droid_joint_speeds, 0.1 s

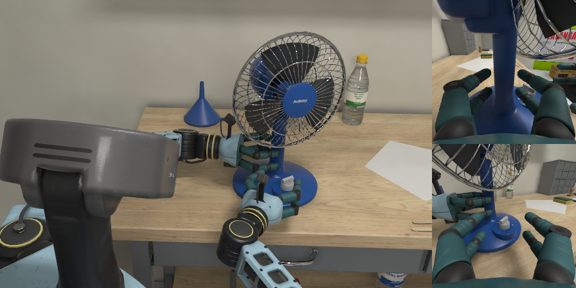R joints 63 -9 -77 75 157 58 -11, 606 203 84, 94 35 -5, 35 -94 0, 68, tips 19 -43 131, 19 42 131, -19 42 132, -19 -41 132. L joints 93 48 -118 48 -150 -58 -21, 699 292 91, 60 -80 -1, -80 -60 0, 42, tips 18 29 130, 19 -28 130, -19 -29 130, -19 29 130. Torso joints 576. Camera -102 -336 681, 60 63 -49, 73 -69 2

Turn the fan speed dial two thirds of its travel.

[-0.28, -0.01, 0.33, 0.35, -0.10, 0.13, -0.46, 0.33, 0.000, 0.000, 0.000, 0.000, 0.000, 0.000, 0.000, 0.000, 0.000, 0.000, 0.000, 0.000, -0.01, 0.03, 0.00, 0.01, 0.00, -0.02, -0.01, 0.45, 0.000, 0.000, 0.000, 0.000, 0.008, 0.011, 0.000, 0.018, 0.011, 0.000, -0.015, 0.011, 0.007]
